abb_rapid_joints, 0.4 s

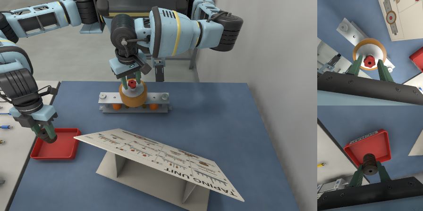R joints 127 59 -97 98 80 -79 52, 584 -369 109, 31 -8 -95, 21 98 -1, 38. L joints 133 4 -86 90 105 -95 -65, 433 -58 186, 0 0 -100, 46 -89 0, 44. Torso joints 393. Base. Camera 837 -9 652, -53 8 -84, 9 100 4
T_ROB_R: MoveAbsJ [127.4,59.1,-97.3,98.1,79.9,-78.8,52.4], vmax, fine, tool0;
T_ROB_R: g_MoveTo 38.0;
T_ROB_L: MoveAbsJ [132.5,4.1,-85.9,90.2,104.6,-94.8,-65.5], vmax, fine, tool0;
T_ROB_L: g_MoveTo 43.9;
Set_torso [392.9];
Set_base [0.0,0.0,0.0];

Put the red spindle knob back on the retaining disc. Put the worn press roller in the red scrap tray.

T_ROB_R: MoveAbsJ [127.2,59.1,-97.4,98.0,79.8,-78.7,52.4], vmax, fine, tool0;
T_ROB_R: g_MoveTo 28.1;
T_ROB_L: MoveAbsJ [135.9,4.2,-90.1,90.1,108.1,-91.2,-13.8], vmax, fine, tool0;
Set_torso [394.4];
Set_base [0.0,0.1,0.0];
